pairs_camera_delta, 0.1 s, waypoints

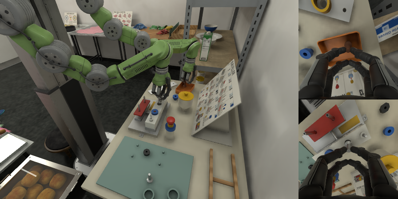R 67 -17 806, 4 79 62, 77 -42 48, 6, tips 18 -10 146, 18 13 147, -18 5 144, -18 -7 144. L 274 -128 1054, 4 79 61, 74 -43 51, 7, tips 18 11 146, 18 -12 146, -18 -4 144, -18 7 144. Camera 633, -5 -78 -62

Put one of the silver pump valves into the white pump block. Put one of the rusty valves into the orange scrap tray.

R: position x=+0 y=+0 z=+0 rotation rx=+0.1 ry=-0.4 rz=-0.5 grip=-6 thumb thumb_x=+0 thumb_y=+12 thumb_z=-5 index index_x=+0 index_y=-17 index_z=-7 middle middle_x=+0 middle_y=-9 middle_z=-4 ring ring_x=+0 ring_y=+9 ring_z=-4 | L: position x=+4 y=+10 z=+11 rotation rx=+0.1 ry=-0.1 rz=-1.1 grip=-7 thumb thumb_x=+0 thumb_y=-10 thumb_z=-5 index index_x=+0 index_y=+15 index_z=-7 middle middle_x=+0 middle_y=+10 middle_z=-5 ring ring_x=+0 ring_y=-10 ring_z=-5
